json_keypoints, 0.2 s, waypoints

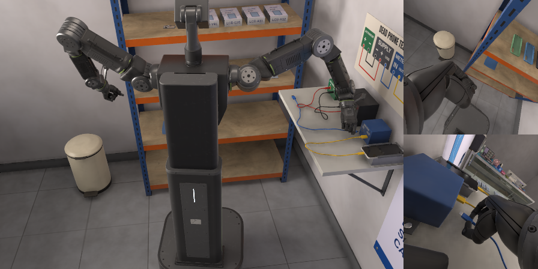R 128 -676 26, -9 -13 -99, -100 2 9, 2, tips 17 29 89, 15 47 91, 6 38 52, -9 35 47, -18 35 43. L 273 393 113, 25 -78 -57, -52 -60 60, 0, tips 18 -37 68, 15 -40 105, 5 -37 63, -8 -33 56, -19 -32 50. Base. Camera -1220 -173 1026, 79 10 -60, 9 -99 -4
{"right": {"points": [138.5, -660.8, 144.9, 138.7, -676.5, 25.4, 117.2, -676.1, 27.3], "thumb": [16.8, 28.5, 89.4], "index": [15.5, 47.3, 91.4], "middle": [5.6, 38.1, 52.3], "ring": [-8.5, 35.3, 46.8], "little": [-18.4, 35.2, 42.7]}, "left": {"points": [243.7, 487.2, 181.7, 268.2, 387.3, 119.2, 278.6, 399.4, 107.2], "thumb": [17.9, -37.2, 67.8], "index": [14.8, -40.1, 104.6], "middle": [5.0, -36.8, 62.7], "ring": [-8.2, -33.4, 55.6], "little": [-19.1, -32.3, 50.2]}, "base": [0.0, 0.0, 0.000]}

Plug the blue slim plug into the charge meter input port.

{"right": {"points": [139.1, -664.5, 144.8, 138.3, -680.4, 25.5, 118.3, -680.1, 27.2], "thumb": [16.1, 37.9, 84.4], "index": [17.4, 37.0, 84.9], "middle": [5.7, 38.1, 52.3], "ring": [-8.4, 34.1, 47.8], "little": [-18.0, 35.2, 42.6]}, "left": {"points": [243.2, 487.0, 182.0, 267.7, 387.1, 119.4, 278.2, 399.2, 107.5], "thumb": [18.4, -38.2, 68.3], "index": [15.0, -39.0, 104.7], "middle": [5.0, -36.6, 62.8], "ring": [-8.2, -33.5, 55.9], "little": [-18.9, -32.3, 51.0]}, "base": [-0.1, 0.0, 0.000]}
